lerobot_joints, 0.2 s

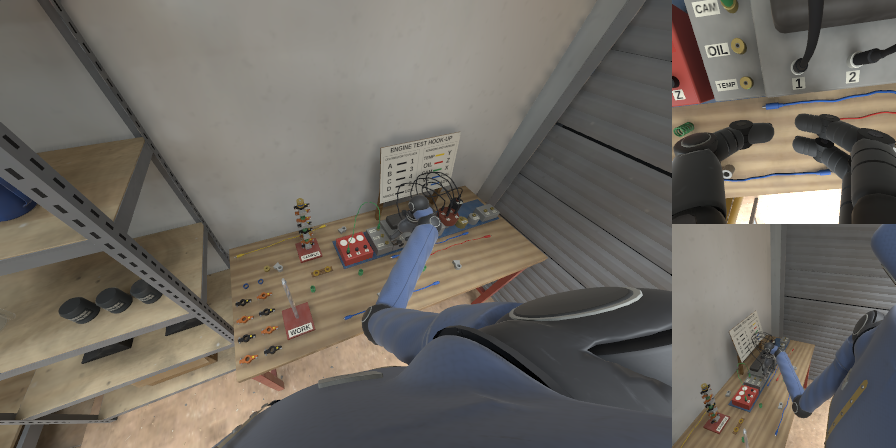R joints 21 -3 51 93 -54 -112 102, 644 -562 114, 0 0 -100, -16 -99 0, 22, tips 0 -23 159, 15 22 160, -15 22 160. Torso joints 926. Base. Camera 132 -32 1011, 62 -21 -75, -33 -94 0
{"j1.pos": 20.7, "j2.pos": -3.2, "j3.pos": 51.4, "j4.pos": 92.8, "j5.pos": -54.0, "j6.pos": -112.1, "j7.pos": 102.2, "grip.pos": 15, "thumb_x.pos": 0.0, "thumb_y.pos": -23.1, "thumb_z.pos": 158.6, "index_x.pos": 15.2, "index_y.pos": 21.8, "index_z.pos": 160.1, "middle_x.pos": -15.2, "middle_y.pos": 21.7, "middle_z.pos": 160.2, "t1.pos": 926.1, "forward.pos": 0.0, "left.pos": 0.0, "turn_left.pos": 0.0}

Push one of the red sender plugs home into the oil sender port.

{"j1.pos": 18.5, "j2.pos": -0.3, "j3.pos": 54.7, "j4.pos": 90.3, "j5.pos": -56.6, "j6.pos": -108.6, "j7.pos": 95.8, "grip.pos": 15, "thumb_x.pos": 0.0, "thumb_y.pos": -23.6, "thumb_z.pos": 158.0, "index_x.pos": 15.2, "index_y.pos": 22.1, "index_z.pos": 160.1, "middle_x.pos": -15.2, "middle_y.pos": 22.4, "middle_z.pos": 160.2, "t1.pos": 926.5, "forward.pos": 0.1, "left.pos": 0.0, "turn_left.pos": 0.0}
